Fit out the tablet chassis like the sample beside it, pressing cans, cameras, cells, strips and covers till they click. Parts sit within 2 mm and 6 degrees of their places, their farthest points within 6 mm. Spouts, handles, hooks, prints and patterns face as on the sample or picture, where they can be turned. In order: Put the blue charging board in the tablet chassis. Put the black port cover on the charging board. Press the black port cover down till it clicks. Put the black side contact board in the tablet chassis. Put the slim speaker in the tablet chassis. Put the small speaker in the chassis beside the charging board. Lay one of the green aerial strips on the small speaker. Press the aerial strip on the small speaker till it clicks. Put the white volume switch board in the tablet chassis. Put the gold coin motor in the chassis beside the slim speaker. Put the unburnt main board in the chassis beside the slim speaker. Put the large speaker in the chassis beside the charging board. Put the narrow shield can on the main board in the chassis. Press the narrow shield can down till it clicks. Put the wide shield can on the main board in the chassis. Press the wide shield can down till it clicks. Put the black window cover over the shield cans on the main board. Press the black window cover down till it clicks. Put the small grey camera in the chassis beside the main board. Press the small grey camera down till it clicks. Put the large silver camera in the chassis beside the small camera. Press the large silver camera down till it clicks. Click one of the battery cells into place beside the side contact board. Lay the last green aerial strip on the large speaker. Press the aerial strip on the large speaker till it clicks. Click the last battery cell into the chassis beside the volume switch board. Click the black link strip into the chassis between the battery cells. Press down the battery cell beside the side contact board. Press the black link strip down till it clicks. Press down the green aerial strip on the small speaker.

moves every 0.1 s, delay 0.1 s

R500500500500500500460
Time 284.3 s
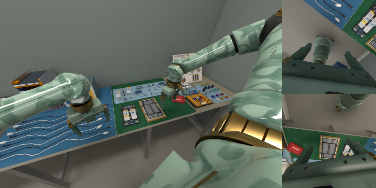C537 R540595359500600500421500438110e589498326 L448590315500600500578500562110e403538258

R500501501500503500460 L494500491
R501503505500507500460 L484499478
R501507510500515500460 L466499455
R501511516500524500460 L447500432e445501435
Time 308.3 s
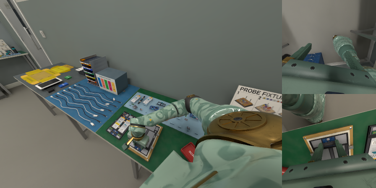C537 R496645318500600500413500550039e564576338 L380590224500600499578500562110e388536153

R500506500
hold
R500501500500500500504
hold
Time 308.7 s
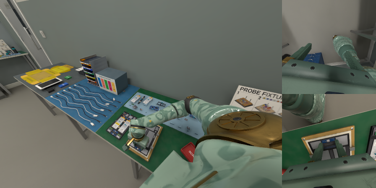C537 R496648319500600500413500550039e563577338 L380590224500600499578500562110e388536153

hold
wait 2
R500496500
R500492500500500500508
R500491500
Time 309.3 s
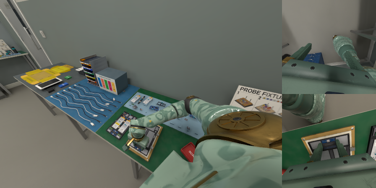C537 R496648319500600500413500550043e563577338 L380590224500600499578500562110e388536153

R500493500
R500496500
hold
hold
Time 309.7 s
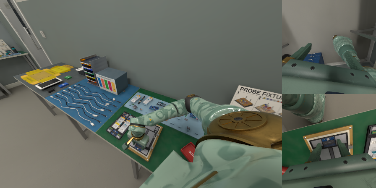C537 R496645319500600500413500550051e563576339 L380590224500600499578500562110e388536153

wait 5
R502499501500499500460
R502499502500499500460
R502500502500499500461
hold
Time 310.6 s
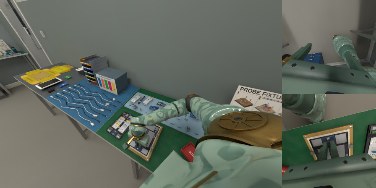C537 R496645319500600500413500549000e564575339 L380590224500600499578500562110e388536153

R500503500
R500506499
R500507499
R501507500
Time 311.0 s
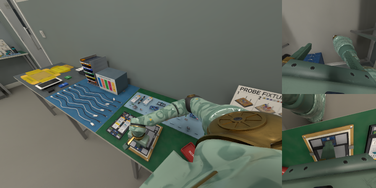C537 R496646319501600500413501548000e564576338 L380590224500600499578500562110e388536153

R501510500
R501516500
R501518500500500500500
hold
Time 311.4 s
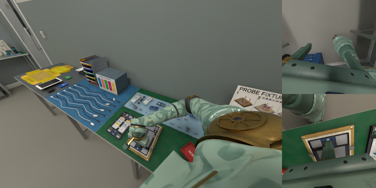C537 R496648320500600500413500549000e563577339 L380590224500600499578500562110e387537153

R501511500
R501505500
R501504500
hold
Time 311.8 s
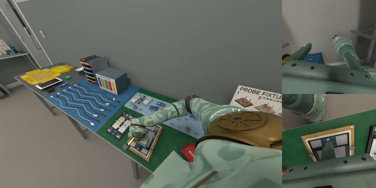C537 R496647319500600500413500548000e564576338 L380590224500600499578500562110e388536153

R501504500
hold
R501503500
R501499500
R502494501
R506488504
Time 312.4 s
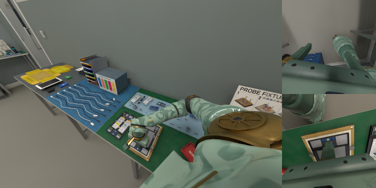C537 R496647319500600500413500548000e564576338 L380590224500600499578500562110e388536153

R512485509500501500512
R522489517
R531494525500501500500
R539498530500502500500
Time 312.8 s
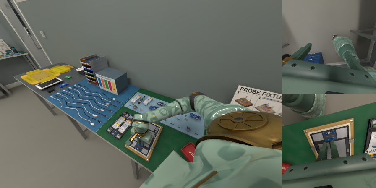C537 R501642323500600500413500549012e570572339 L380590224500600499578500562110e388536153

R543500533500502500500
R545500534500502500500
R545500534500502500500
R544500534500503500500
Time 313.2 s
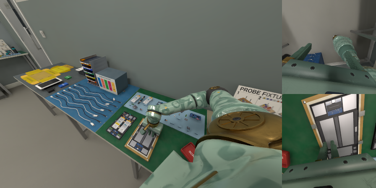C537 R518642336500600500414500552012e586561336 L380590224500600499578500562110e388536153

R545500535
R545500534500502500500
R545500535501502500500
R544499534501503500500
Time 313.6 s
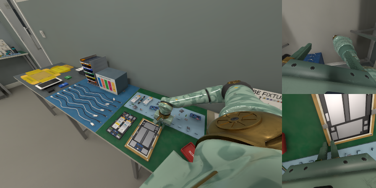C537 R537642351499600500416500554012e596551331 L380590224500600499578500562110e388536153

R544499534
R545500534500502499500
R545500534500502499500
R544500534500503500500
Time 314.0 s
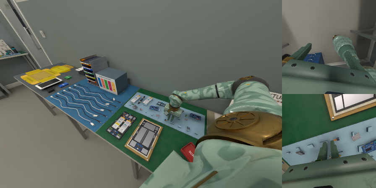C537 R555642366499600500418499557012e601546328 L380590224500600499578500562110e388536153

R543500533
R539502529500502500500
R532505523
R521511515500501499500
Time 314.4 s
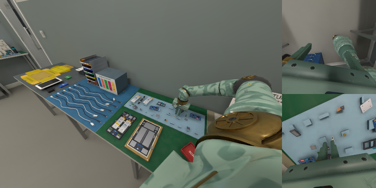C537 R572642380499600500420499560012e601545328 L380590224500600499578500562110e388536153

R513514510
R505511504
R502504501
hold
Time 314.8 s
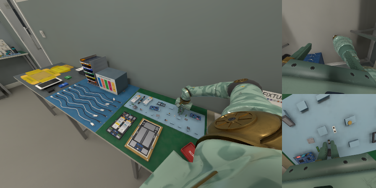C537 R579647384499600499420500560012e599550329 L380590224500600499578500562110e388536152

hold
hold
hold
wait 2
R500504500
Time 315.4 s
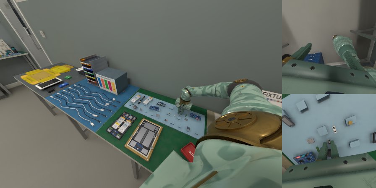C537 R579647384499600500420500561012e599550329 L380590224500600499578500562110e388536152

R501508501501500500500
R501508500
R500506500
hold
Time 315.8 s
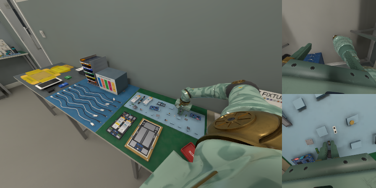C537 R579650384499600500420499561012e598551330 L380590224500600499578500562110e388536152

R500502500
hold
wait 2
R500500499500500500495
hold
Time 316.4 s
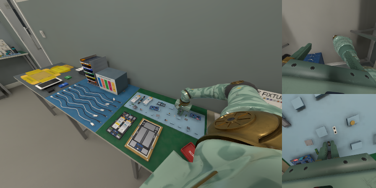C537 R579651385499600501420499560012e598552330 L380590224500600499578500562110e388536153

hold
R500500500
R500499500
R500497500
R497489499
R490477496
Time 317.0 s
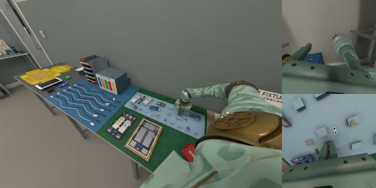C537 R579650384499600501420499561006e598551330 L380590224500600499578500562110e388536152

R480474491500499500500
R468484485
R458494480499498500500
R452499477499498500500
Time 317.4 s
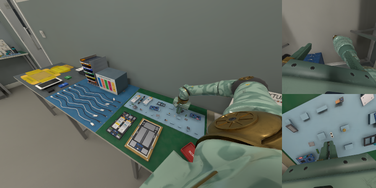C537 R571642381500600501420499560006e600546329 L380590224500600499578500562110e388536153

R449500476500498501500
R448500475500498501500
R447500475500497500500
R448500475e482514512
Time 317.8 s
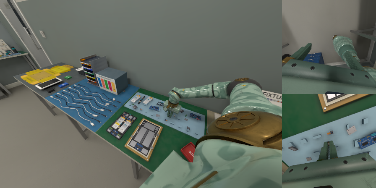C537 R550642371499600500418499557006e598549330 L380590224500600499578500562110e388536153

R447500475499498500500
R448500475499498501500
R449500475500497501500
R448500475500497500500
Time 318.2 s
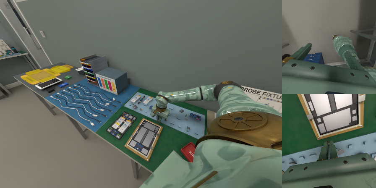C537 R529642360500600500416500555006e590556335 L380590224500600499578500562110e388536152

R447500475500498500500
R448500475500498500500
R452500476500498500500
R459501480500498500500
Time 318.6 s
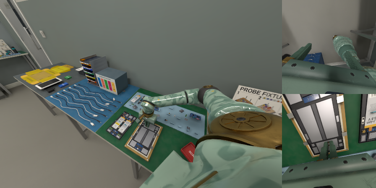C537 R507642350500600500414500552006e575564340 L380590224500600499578500562110e388536153

R469504485
R481507491
R490507495
R497504498500499501500
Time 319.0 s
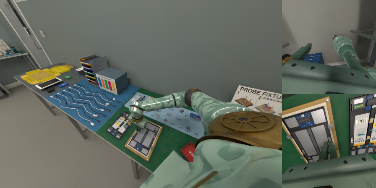C537 R494643343500600500413500550006e563570342 L380590224500600499578500562110e388536153

hold
hold
hold
hold
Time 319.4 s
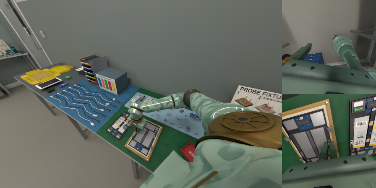C537 R493644342500600500413500549006e563570342 L380590224500600499578500562110e388536153

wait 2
R500504500
R500507500
R500508500
R500505500
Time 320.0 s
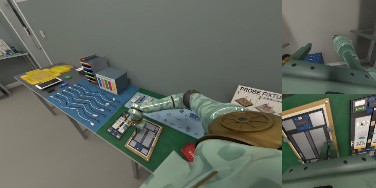C537 R493646343500600500413500549006e562571341 L380590224500600499578500562110e388536153

R501503500
R501501500500500500506
hold
hold
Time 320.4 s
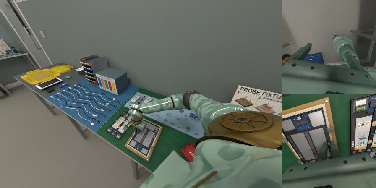C537 R493647343499600500413499549012e562572341 L380590224500600499578500562110e388536153

R501497500
R501494500500500500508
R500491500
R500490500
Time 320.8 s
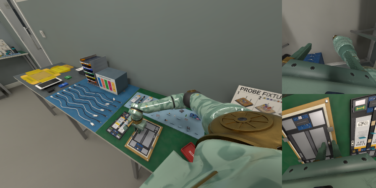C537 R493646343499600500413500549020e563571341 L380590224500600499578500562110e388536152

R500493500
R500497500
hold
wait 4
R507492500499504499500
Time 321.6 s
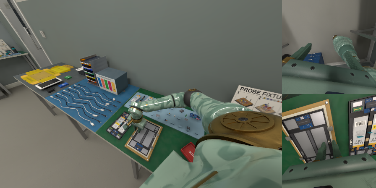C537 R493644343499600500413499549020e563570342 L380590224500600499578500562110e388536153

R516486501499508498514
R528488503498514497500
R540494504497519495500
R549498505496524495500
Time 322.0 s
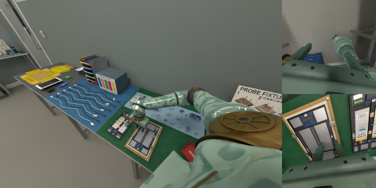C537 R499640343502600498419502559034e568567342 L380590224500600499578500562110e388536153

R554499505495527495500
R556500505494527495500
R556500505493527495500
R557500505493528496500
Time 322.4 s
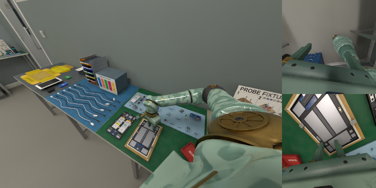C537 R520639345507599490446512583034e583561337 L380590224500600499578500562110e388536153

R557500505493528497500
R556500505493527497500
R556499505493527498500
R556499505492527499500
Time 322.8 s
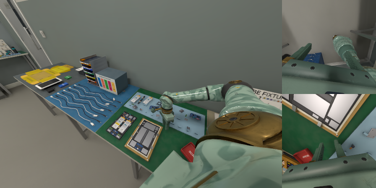C537 R544639348505597477484524596034e597551331 L380590224500600499578500562110e388536153

R556499505492527500500
R556500505493527500500
R555500505493527501500
R548500504494524502500
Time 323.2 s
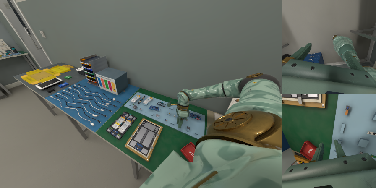C537 R567639350494594466521534591034e604541325 L380590224500600499578500562110e388536152

R539502503496519502500
R527504502497513501500
R516505501498508501500
R507504500
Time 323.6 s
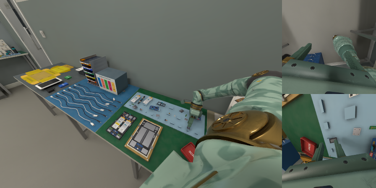C537 R583640352481591463545541579034e606538324 L380590224500600499578500562110e388536153

hold
R500500500500500499500
hold
hold
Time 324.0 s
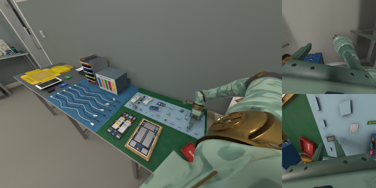C537 R585641352479591463547542577034e606539324 L380590224500600499578500562110e388536153

hold
hold
hold
R501502502504497503500
R502505504508495504500
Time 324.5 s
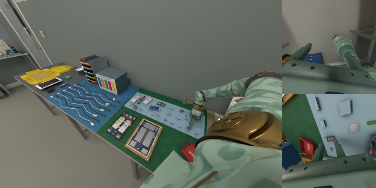C537 R585641353480591463547542578034e606539324 L380590224500600499578500562110e388536153

R500511501506496503500
R497516496
R497515495
R498508497
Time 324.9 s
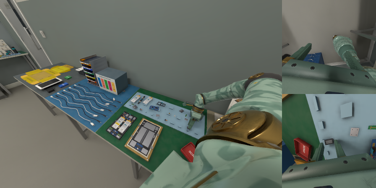C537 R585646352478592469542538582034e606540324 L380590224500600499578500562110e388536153

R499503498
R499501499
hold
hold
R500501500
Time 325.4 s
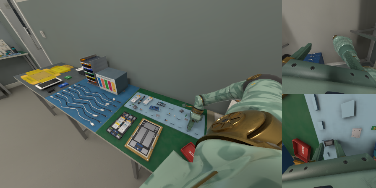C537 R585648352478592469542538582034e605541324 L380590224500600499578500562110e388536153

hold
hold
R500501499500500500493
hold
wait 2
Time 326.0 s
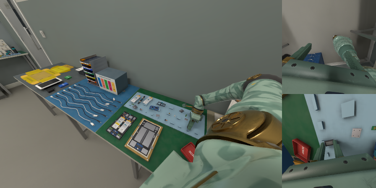C537 R585648352478592469542538582027e605541324 L380590224500600499578500562110e388536153

R500500500
R500498501
R497490501501500500500
R491478501502500499500
R480476500504500498500
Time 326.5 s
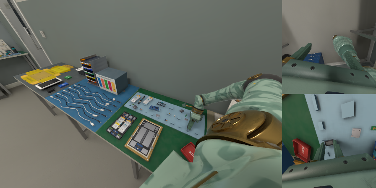C537 R584647352478592469542538582027e606540324 L380590224500600499578500562110e388536152

R467484499505501497500
R455493498507501496500
R449498498508501494500
R446500498508501494500
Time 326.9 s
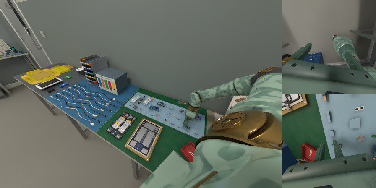C537 R572640352482595476544529585027e607534322 L380590224500600499578500562110e388536153

R444500498508501494500
R445500498509501494500
R444500498509502494500
R449501499508502494500
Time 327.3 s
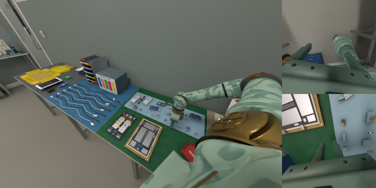C537 R552640350490599486547517587027e603542326 L380590224500600499578500562110e388536153

R457504499507501495500e476530515
R468508499506500496500
R479512499
R490512499502500499500
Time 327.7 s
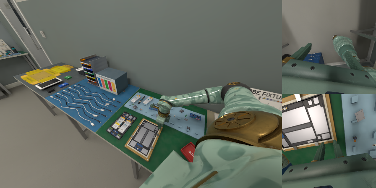C537 R531642350498600498549502587027e594555332 L380590224500600499578500562110e388536153

hold
R500502500
R500500500
hold
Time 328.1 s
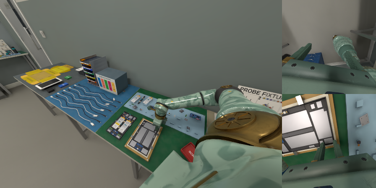C537 R528645350499600500549500587027e592559333 L380590224500600499578500562110e388536153

hold
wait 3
R500500500500500500540
R500500500500500500540
R500499499500500500536
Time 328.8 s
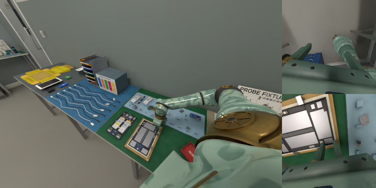C537 R528645350499600500549500587039e592559333 L380590224500600499578500562110e388536153

hold
hold
R500500500
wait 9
R506491501499505498500
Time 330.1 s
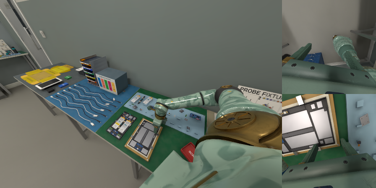C537 R528645349499600500549500587075e592559333 L380590224500600499578500562110e388536153

R513483501498510497468
R523485502496518495500
R533493502495526494500
R541498503493532493500
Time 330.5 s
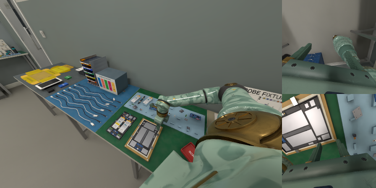C537 R532640350502600498558500582048e594555332 L380590224500600499578500562110e388536153

R545499502491534493500
R546500502490536494500
R546499503490537495500
R546499503489536497500
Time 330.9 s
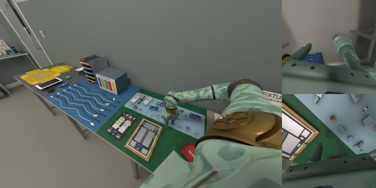C537 R549640351508598484588501547043e600548329 L380590224500600499578500562110e388536153

R547499503489536498500
R546500502489535500500
R545500502489535501500
R540502502491531502500
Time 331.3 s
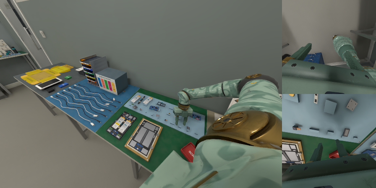C537 R570640353496594465599501490043e604542326 L380590224500600499578500562110e388536153

R532505502493525502500
R522511501495518502500
R513515500497511501500
R505511499
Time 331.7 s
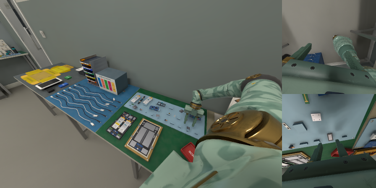C537 R584642354478589459589501454043e604543325 L380590224500600499578500562110e388536153

hold
hold
R500500500500500500500
hold
